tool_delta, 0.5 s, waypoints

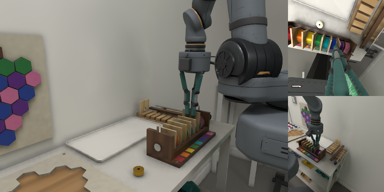R 162 209 666, 0 100 1, -37 -1 93, 10. Base. Camera 308, 0 23 97, 100 0 0

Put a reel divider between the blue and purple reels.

R500500515500500500496
